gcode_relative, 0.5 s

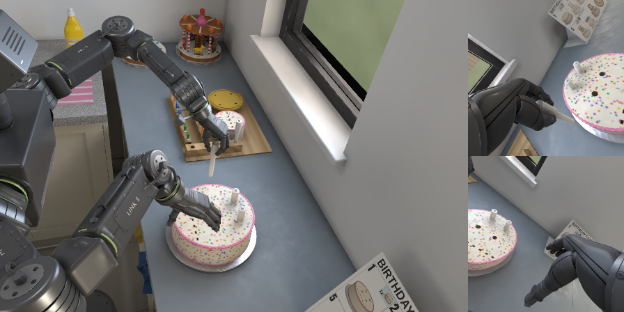R 462 -181 1181, 0 0 -100, 100 0 0, 81, tips 13 -10 103, 18 89 104, 3 90 105, -11 90 102, -24 88 86. L 557 140 1106, 0 0 -100, -93 38 0, 14, tips 13 -26 104, 21 -52 105, 5 -53 105, -8 -36 47, -18 -35 43. Base. Camera 371 -753 1909, 20 72 -67, 98 -16 12

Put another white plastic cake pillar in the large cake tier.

T1 G91 G1 X0.1 Y-0.8 Z-0.2
T2 G91 G1 X0.8 Y-111.3 Z10.8 A0.0 B0.0 C0.0 S0.4
